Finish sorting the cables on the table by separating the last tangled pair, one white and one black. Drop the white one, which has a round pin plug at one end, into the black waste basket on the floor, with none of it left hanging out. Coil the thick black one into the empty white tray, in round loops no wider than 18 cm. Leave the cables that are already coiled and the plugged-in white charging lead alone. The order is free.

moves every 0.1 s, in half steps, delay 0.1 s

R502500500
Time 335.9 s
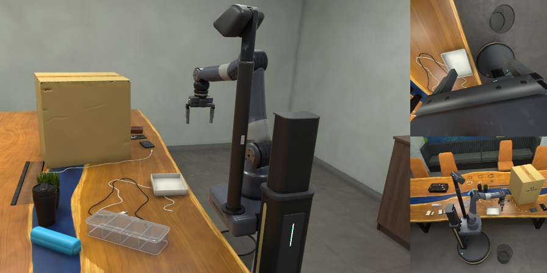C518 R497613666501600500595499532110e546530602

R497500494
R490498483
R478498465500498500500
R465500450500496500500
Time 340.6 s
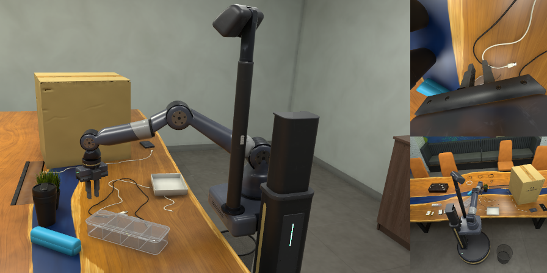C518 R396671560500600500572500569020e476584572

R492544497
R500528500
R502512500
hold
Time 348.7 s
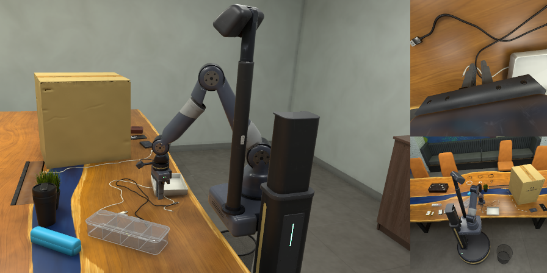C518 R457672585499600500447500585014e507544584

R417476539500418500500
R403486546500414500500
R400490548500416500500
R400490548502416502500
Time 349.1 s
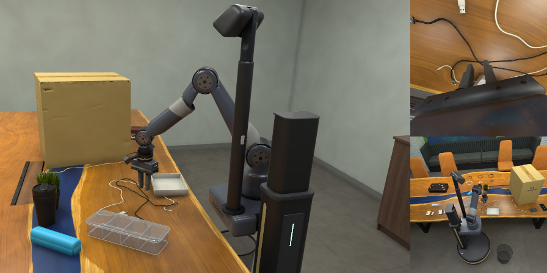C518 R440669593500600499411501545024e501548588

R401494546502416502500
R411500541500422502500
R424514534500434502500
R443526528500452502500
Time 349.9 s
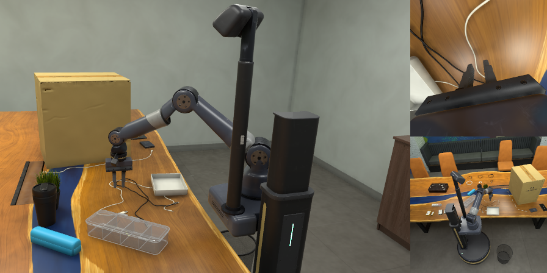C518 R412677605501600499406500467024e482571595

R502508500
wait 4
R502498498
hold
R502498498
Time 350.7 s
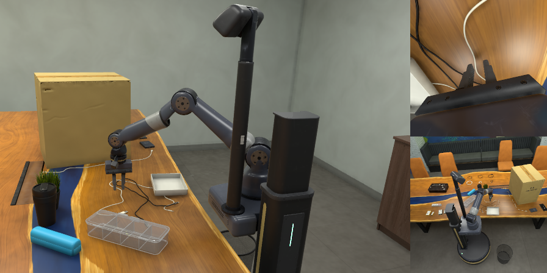C518 R412678605500600499405500467024e482571595

hold
hold
R502502500500502500500
R504506500500504500500
R508512503502510502500
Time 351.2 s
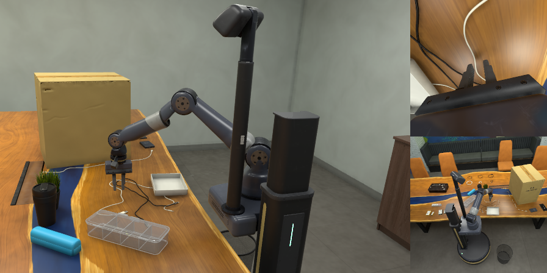C518 R413679605501600499405500469024e482572595

R512518503502514502500
R512522503500514500500
R512522503500514500500
R510516505500512500500
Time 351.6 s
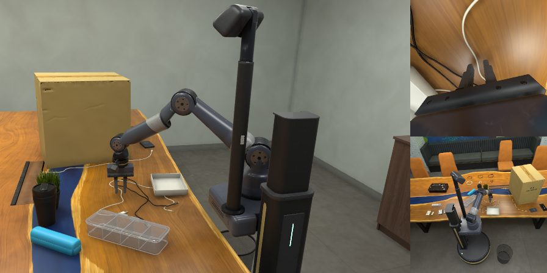C518 R415683606500600500402500479024e481573596

R506508503
R504502500500502500500
hold
R502500500500500500476
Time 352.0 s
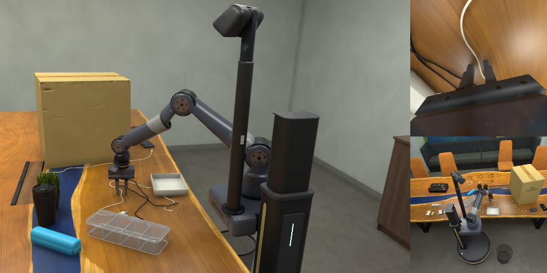C518 R415685606500600500402500482024e481573596

hold
hold
hold
R500500498500500502500
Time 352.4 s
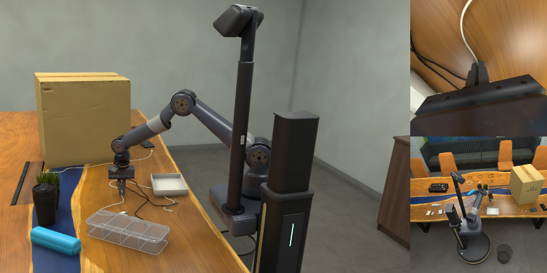C518 R416685606500600500402500482003e481573596

hold
hold
hold
R502494498
R502488498500502500500
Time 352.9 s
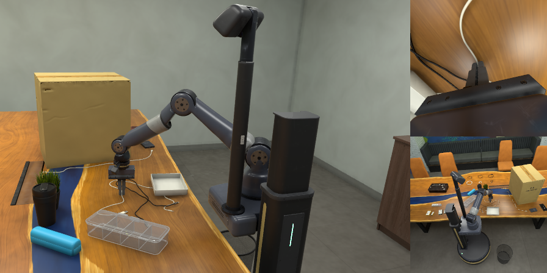C518 R416684606500600500402500482003e481573596

R502478498
R502468498500504500500
R504456496500506500500
R504444496500506500500
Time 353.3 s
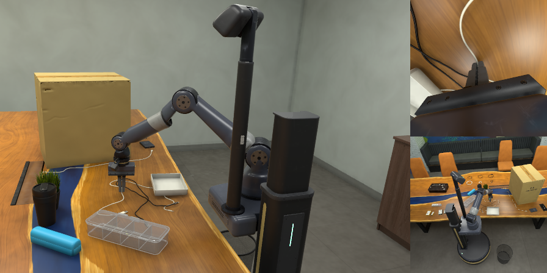C518 R416679606500600500401500484003e483570596

R507430495500506500500
R507416493500508500500
R507408491500508500500
R507402491500510500500
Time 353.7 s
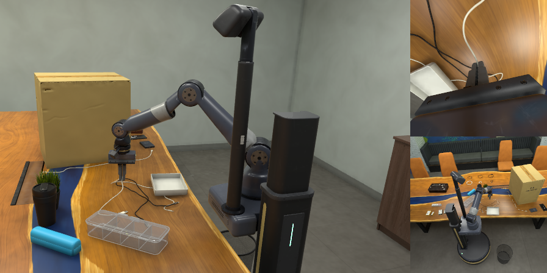C518 R417661604500600500400500490003e490560594

R509396491498510500500
R509394491498510500500
R509392493500510500500
R507392493500510500500
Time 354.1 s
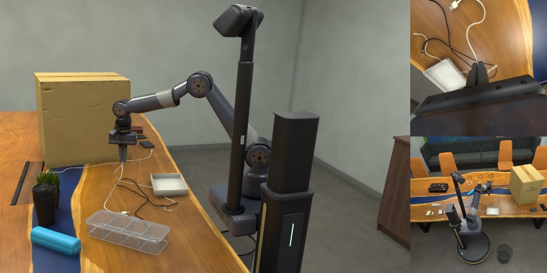C518 R418641603499600500400499497003e496553592

R507392491500510500500
R507392491500510500500
R507388493500510500500
R509392495500510500500
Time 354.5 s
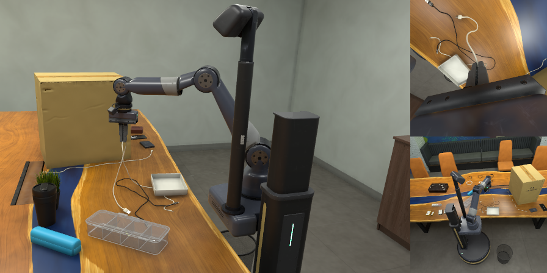C518 R419618601499600500400499505003e503547591

R507390493500512500500
R507392493500512502500
R507392493500510504500
R507390495499510508500
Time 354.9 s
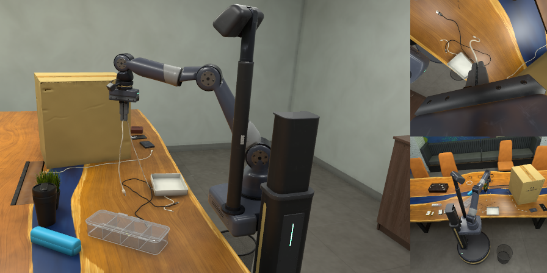C518 R420591599497600500401497514003e505545590

R507392495500512514500
R507388495500512520500
R507388495499510526500
R504392496501510530500
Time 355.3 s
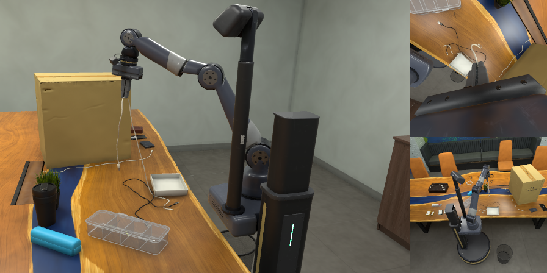C518 R420568598483599501404484522003e508543589

R504388496500512538500
R504388496499512542500
R504388498499512544500
R502386498499510546500
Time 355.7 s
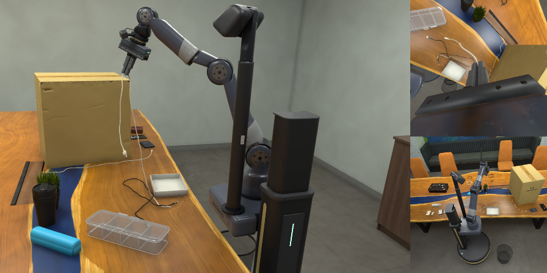C518 R421546598459591503413460530003e515539588

R502386498497510546500
R502386498497510546500
R502392500497510544500
R502404500498508540500
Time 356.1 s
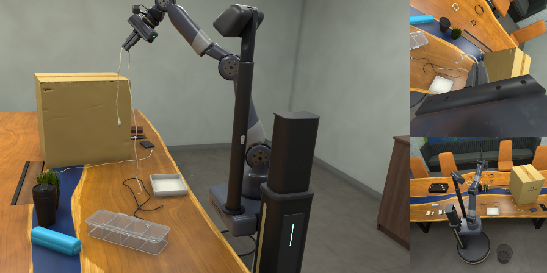C518 R421519597428569506437432537003e527533587

R502424500497506532500
R502440500497504526500
R502456502498504518500
R504472502499502512500
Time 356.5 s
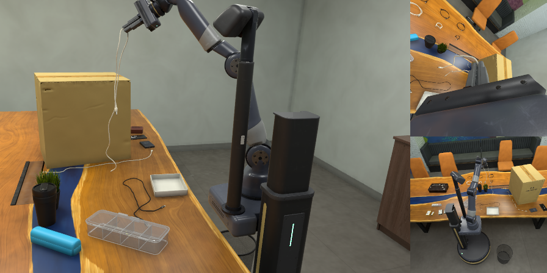C518 R421506597417555508452422541003e530532587

R502486500
R504494500
hold
hold
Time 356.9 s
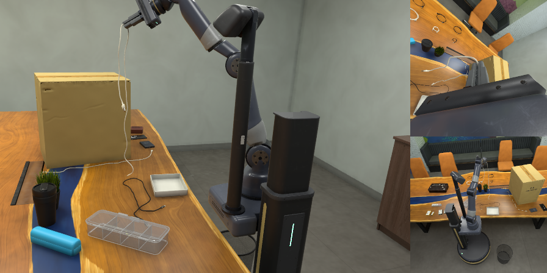C518 R421504597415552508455421541003e531532587

hold
hold
hold
R504500502
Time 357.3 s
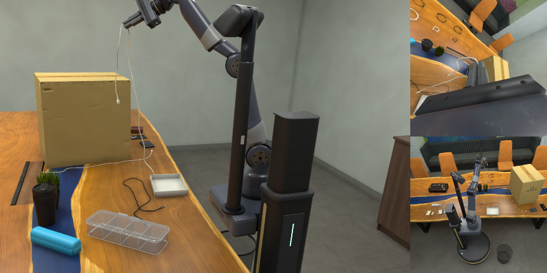C518 R421504597415553508455421541003e531532587

hold
hold
hold
hold
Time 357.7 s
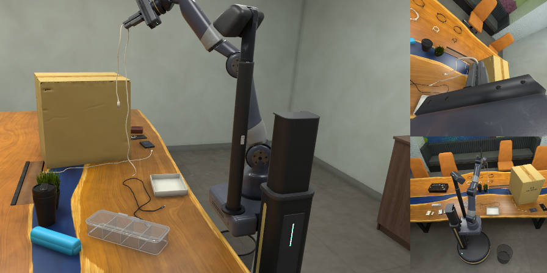C518 R421504597415553508455421541003e532531587

hold
hold
hold
hold
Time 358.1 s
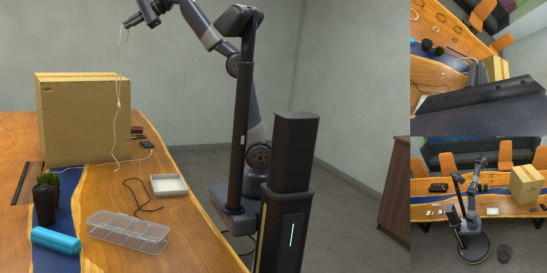C518 R421504597415553508455421541003e532531587

hold
hold
hold
hold
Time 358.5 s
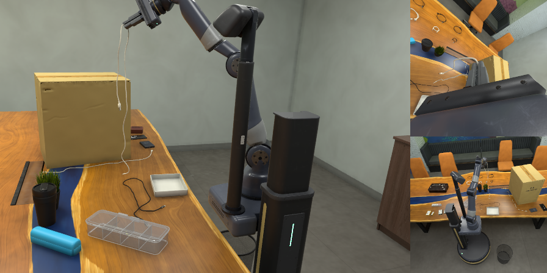C518 R421504597415553508455421541003e532531587

hold
hold
hold
hold
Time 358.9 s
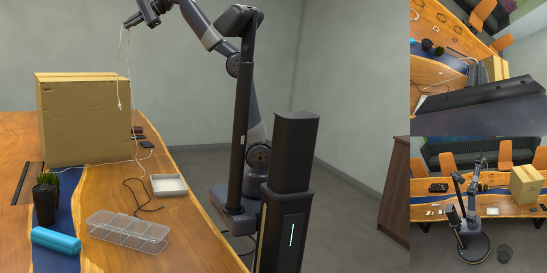C518 R421504597415553508455421541003e532531587

hold
hold
hold
hold
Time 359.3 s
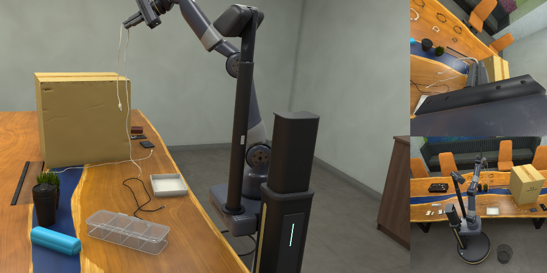C518 R421504597415553508455421541003e532531587

hold
hold
hold
hold
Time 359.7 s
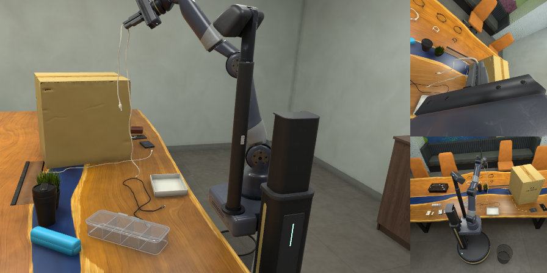C518 R421504597415553508455421541003e532531587

hold
hold
hold
hold
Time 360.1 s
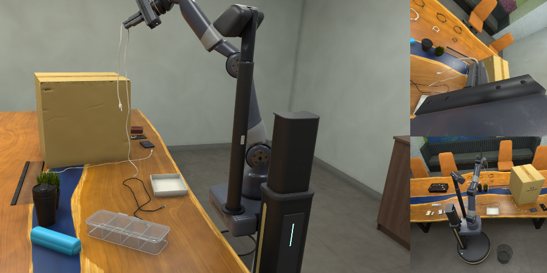C518 R421504597415553508455421541003e532531587

hold
hold
hold
hold
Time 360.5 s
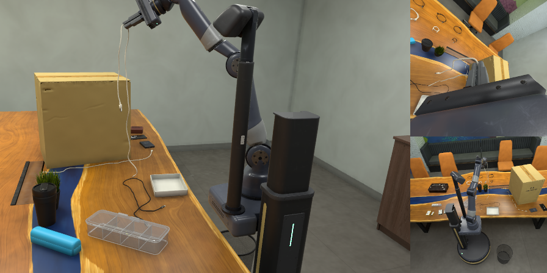C518 R421504597415553508455421541003e532531587

hold
hold
hold
hold
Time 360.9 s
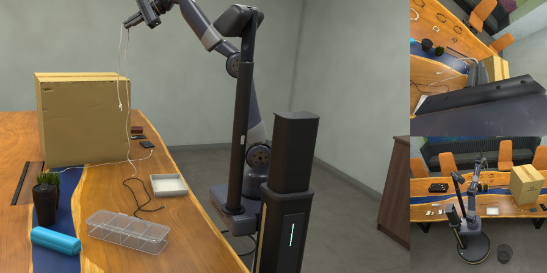C518 R421504597415553508455421541003e532531587

hold
hold
hold
hold
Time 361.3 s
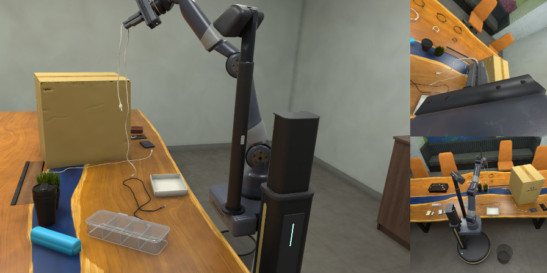C518 R421504597415553508455421541003e532531587

hold
hold
hold
R508498505500502502500
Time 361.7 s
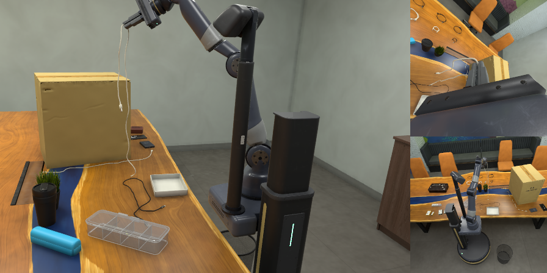C518 R421504597415553508455421541003e532531587

R513500511498506502500
R520500520496508500500
R523498527494510499500
R530498535492514499500
